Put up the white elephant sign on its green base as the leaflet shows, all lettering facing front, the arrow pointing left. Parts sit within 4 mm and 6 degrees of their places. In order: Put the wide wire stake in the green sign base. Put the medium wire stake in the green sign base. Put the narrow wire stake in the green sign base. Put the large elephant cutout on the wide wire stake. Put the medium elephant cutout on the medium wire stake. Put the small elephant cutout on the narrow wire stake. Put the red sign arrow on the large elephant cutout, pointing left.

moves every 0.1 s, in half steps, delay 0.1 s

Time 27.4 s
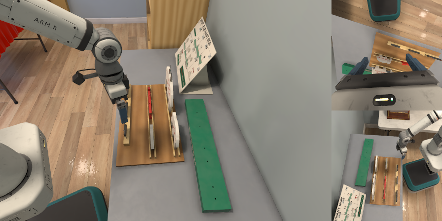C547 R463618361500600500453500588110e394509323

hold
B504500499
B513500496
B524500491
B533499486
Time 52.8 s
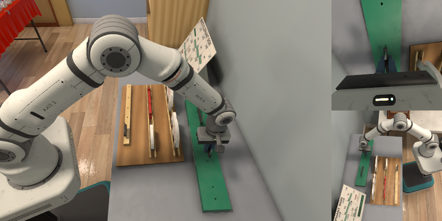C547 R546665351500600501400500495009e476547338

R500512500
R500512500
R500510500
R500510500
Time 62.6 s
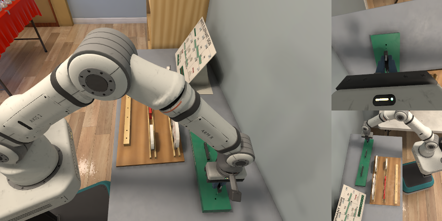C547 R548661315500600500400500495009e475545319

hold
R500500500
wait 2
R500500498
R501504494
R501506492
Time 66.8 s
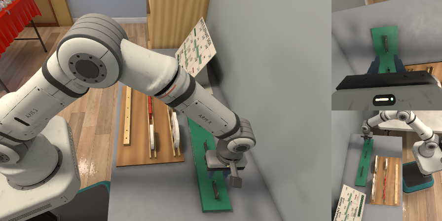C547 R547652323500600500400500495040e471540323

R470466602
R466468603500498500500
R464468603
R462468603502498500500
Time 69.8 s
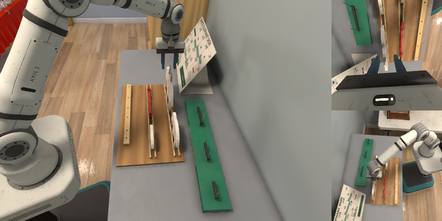C547 R506622429500600500401500490040e444531368

R508560501
R504564500
R500562500
R500550500
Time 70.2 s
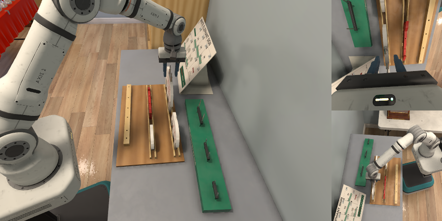C547 R508634430499600500401499490040e448535371

R500536500
R500518500
hold
hold
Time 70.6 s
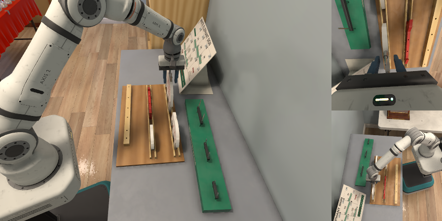C547 R508642430500600500401500490040e450538373

R500498500500500500460
hold
hold
hold
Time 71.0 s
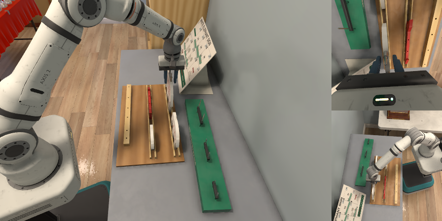C547 R508642430500600500401500490024e450538373

hold
hold
hold
hold
R500482500
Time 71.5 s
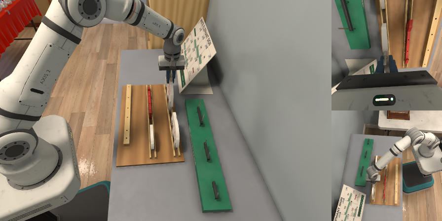C547 R508642429500600500401500490012e450538373

R502466498
R517454488
R535452476
R554444462500502500500
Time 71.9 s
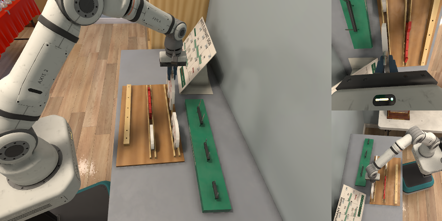C547 R512634427500600500401500490012e449536370

R565438452
R566432446500504500500
R566430444
R568432446500504500500
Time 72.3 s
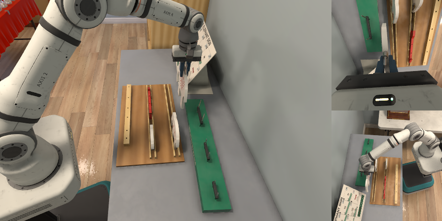C547 R524622418499600500400499492012e452536366

R572436447
R579444449500504498500
R581450450
R573462455
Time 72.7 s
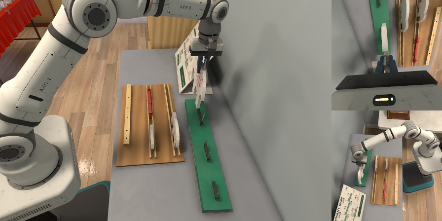C547 R541608406500600500400500494012e461540360

R562476463500502500500
R542500477
R521520488
R506526495
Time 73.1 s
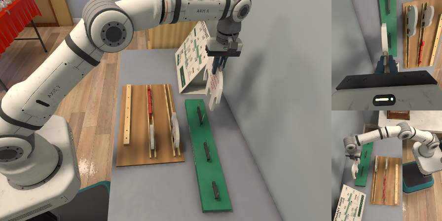C547 R551607400499600500400499495012e467546359

R500522498
R500512500
hold
hold
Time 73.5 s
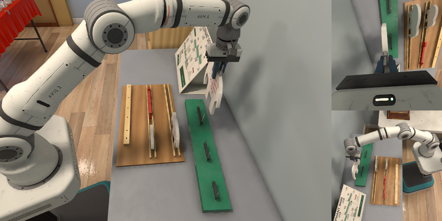C547 R551611400500600500400500495012e468547359

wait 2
R486504500
R474508499
R470508499
R474508499
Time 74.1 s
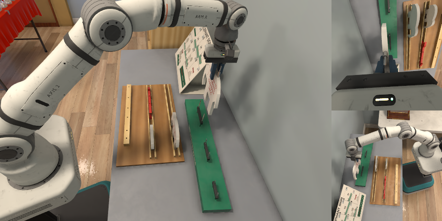C547 R549612400500600500400500495012e466544358

R484506500
R492504501
hold
hold
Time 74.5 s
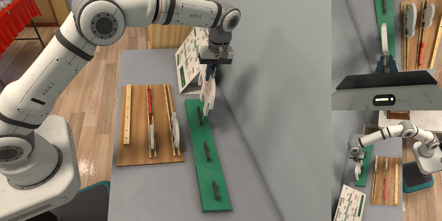C547 R545614400500600500400500495012e464541358

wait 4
R500500498
R500502498
R500506498
R498510500
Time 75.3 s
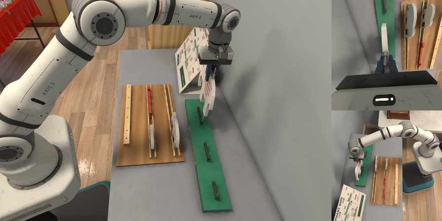C547 R545614400500600500400500495012e464541358

R498510500
R498508500
R498504500
hold
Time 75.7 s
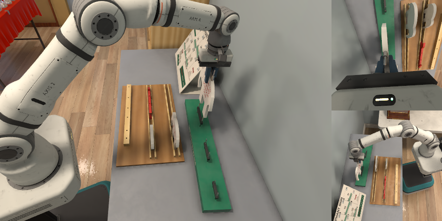C547 R545616400500600500400500495012e464541358

hold
hold
hold
R498512498502500500509
R496524498
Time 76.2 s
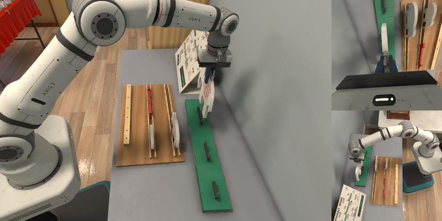C547 R545617400500600500400500495012e464541358

R494534499
R494534501500498500500
R496534500500494500509
R498528500500490500500
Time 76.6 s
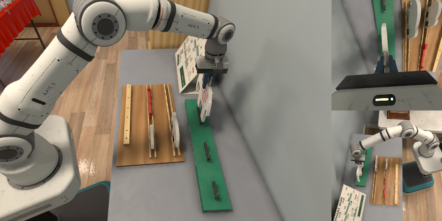C547 R544624400500600501400500494012e464542358

R500520500500490500500
R500512500500492500509
R500506500500494498509
R500502498500498498509
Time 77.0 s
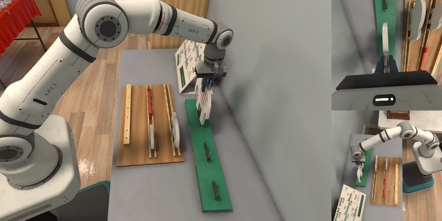C547 R544628400499600501401499488013e465543359

R500502500500502500500
R500502500500506500500
hold
hold
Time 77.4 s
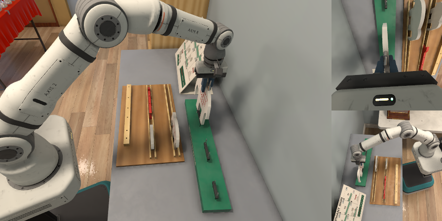C547 R544628400500600501400500490012e465543358

hold
R500498500
hold
hold
hold
R500500500500500500528
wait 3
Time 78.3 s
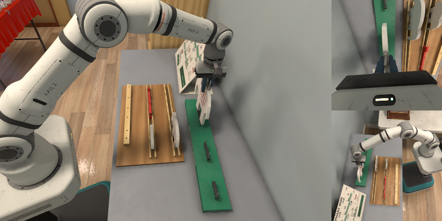C547 R544628400500600501400500490022e465543358

hold
hold
R500498500
R500484500
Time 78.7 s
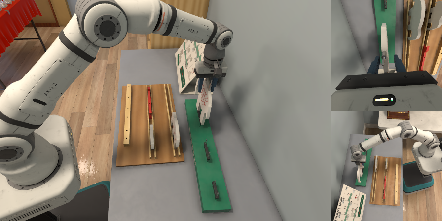C547 R544628400500600501400500490040e465543358

R500464500
R500434500
R498410498
R491400493
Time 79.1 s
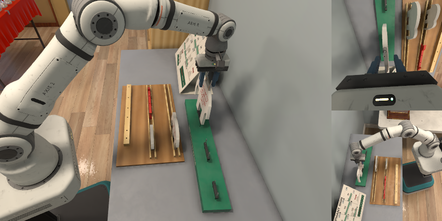C547 R544618400500600501400500490040e464541358

R482402488
R471426479
R460458470
R447500460
